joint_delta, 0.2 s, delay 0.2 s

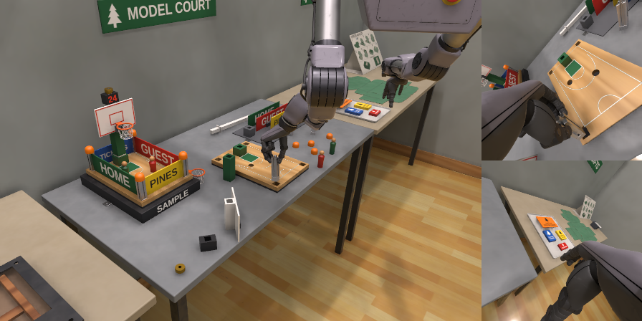R joints 25 -14 54 -20 -43 12, 618 -139 180, 0 0 -100, 100 0 0, 96, tips 15 -12 123, 26 105 124, 5 106 125, -16 106 122, -40 102 103. L joints -46 -2 105 -35 -57 74, 99 332 114, -23 -7 -97, -48 -86 18, 17, tips 15 -30 124, 22 -63 125, 5 -61 125, -12 -42 56, -28 -40 50. Torso joints 718. Base. Camera -1058 277 753, 86 13 -49, 16 -99 1

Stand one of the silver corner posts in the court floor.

L494497495490523493485t501484495i500505499m500512494r500500500l500501500 B500500500
